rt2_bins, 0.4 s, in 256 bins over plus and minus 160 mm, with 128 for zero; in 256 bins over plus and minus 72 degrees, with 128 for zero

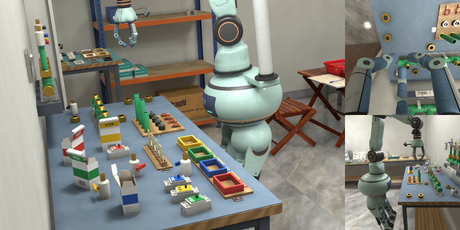R 381 -152 287, -2 -1 -100, 57 82 -2, 22, tips 0 -19 147, 17 9 147, -17 9 147. Base. Camera 714 1767 574, -24 -92 -30, -96 27 -8

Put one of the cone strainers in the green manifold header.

0 140 212 106 127 127 94 215 128 128 128 128 128 128 128 128 128 128 128 128
